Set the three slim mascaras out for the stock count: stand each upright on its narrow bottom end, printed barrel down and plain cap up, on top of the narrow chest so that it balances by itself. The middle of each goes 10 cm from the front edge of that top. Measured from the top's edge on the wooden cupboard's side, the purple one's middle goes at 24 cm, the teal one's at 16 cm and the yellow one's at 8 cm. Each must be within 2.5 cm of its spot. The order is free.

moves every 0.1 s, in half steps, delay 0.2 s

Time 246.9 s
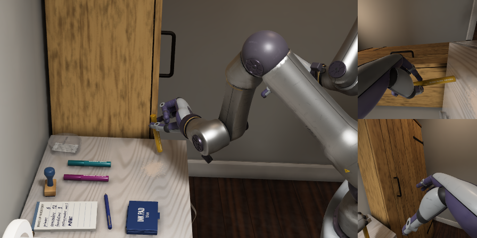C528 R572654605417554512483455588106t516488636i528615637m506616638r482616634 L500685585418542540473533410000t515463637i523437638m506468581r489472572

L499506502507500513500t501494499r500500499
Lt501495499i500505498m500500501r500499500
Lm500500502r500500501
Lm500500503r500500502
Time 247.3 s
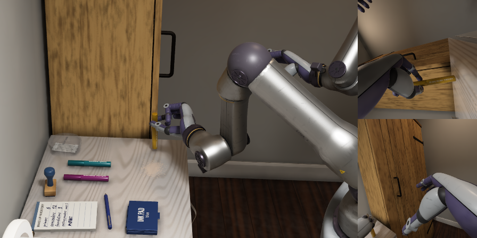C528 R572654605417554512483455588106t516488636i528615637m506616638r482616634 L500686588413524543467536413000t515463637i523437638m506468583r489472574

hold
hold
L502510501494500506500
L501518503490500512500
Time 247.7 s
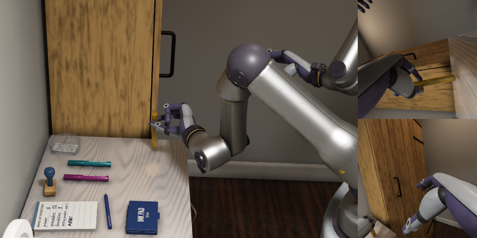C528 R572654605417554512483455588106t516488636i528615637m506616638r482616634 L500686588413524543467536413000t515464637i524437638m506468583r489471575

L501518503493500508500
L500514500
hold
L500506500t501493498i499506498
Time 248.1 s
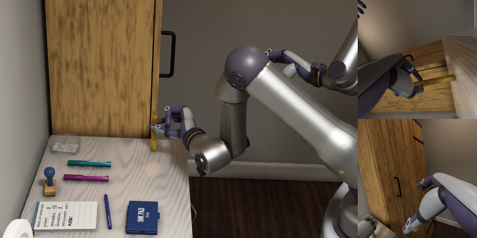C528 R572654605417554512483455588106t516488636i528615637m506616638r482616634 L500689589412521542465530411000t515464637i524437638m505468584r489471575

Lt501494499i500506499
Lt501493498i499507498m500500501
Lt501495499i500506499r500500499
Lt500498499i500502499m500500501
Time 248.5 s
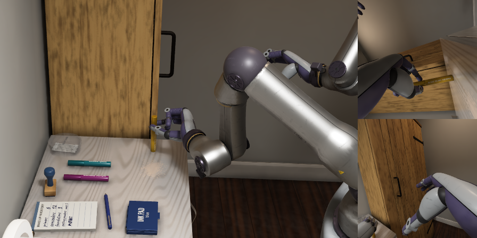C528 R572654605417554512483455588106t516488636i528615637m506616638r482616634 L500689589412521542465530411000t514463637i524436638m505468584r489471575

Lt500501500i500499500m500500501r500500501
Lt500501500i500498499m500500501r500500501
Lt500502500i500498500m500500501
Lt500503500i500498500m500500501
L500498500t500506500i500495500m500500503r500500502
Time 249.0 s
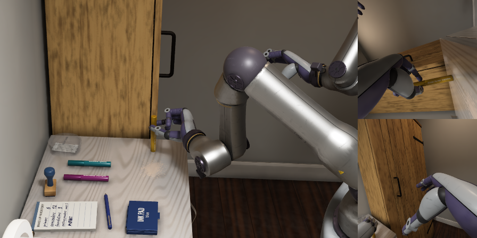C528 R572654605417554512483455588106t516488636i528615637m506616638r482616634 L500690589412521542465530411000t515464637i524435638m505468583r489471576

Lt501506500i501494500m500499504r500499507
Lt501504500m500497510r500499509
Lm500497510r500498509
Lt501500500i500499500m500497509
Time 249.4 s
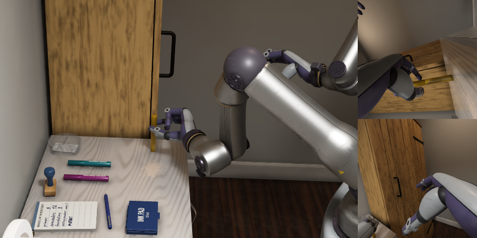C528 R572654605417554512483455588106t516488636i528615637m505616638r482616634 L500690589412521542465530411004t515469637i524430638m506468586r489471578

Lm500498505r500499504
Lm500499503
hold
Lm500500501
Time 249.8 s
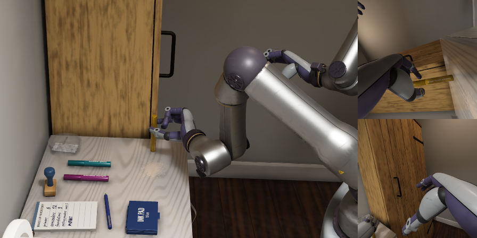C528 R572654605417554512483455588106t516488636i528615637m505616638r482616634 L500690589412521542465530411008t516471637i524428638m506464597r489470587

L503500499
L512494489499498497500
L518486476499496496500
L502488453497490491500
L475496431495482484500
L448506431493480481500
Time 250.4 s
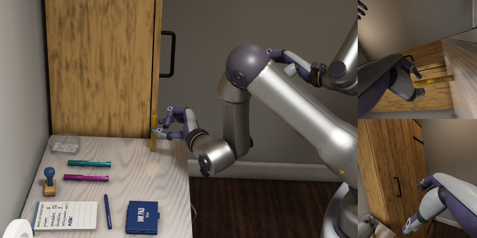C528 R572654605417554512483455588106t516488636i528615637m505616638r482616634 L502688586411523541467530411008t516471637i524428638m505464598r489470588

L428516444493482481500
L414524454493482483500
L409524463495482484500
L406524471495482484500
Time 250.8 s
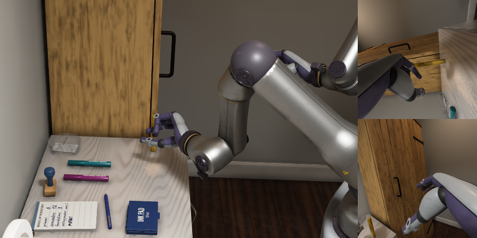C528 R572654605417554512483455588106t516488636i528615637m505616638r482616634 L492690572411535528483529406008t516471637i524428638m505464598r489470588

L404524478493482483500
L404524491493482483500
L405522502493482481500
L419518510495482484500
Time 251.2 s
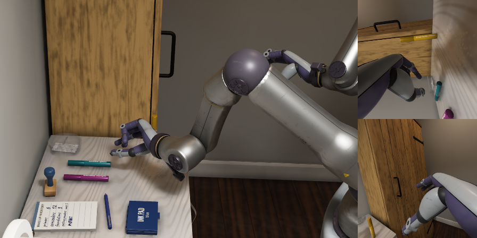C528 R572654605417554512483455588106t516488636i528615637m505616638r482616634 L472696565413547514498526403008t516471637i524428638m505464598r489470588

L438512516495484488500
L467504513496492492500
L489500507
hold
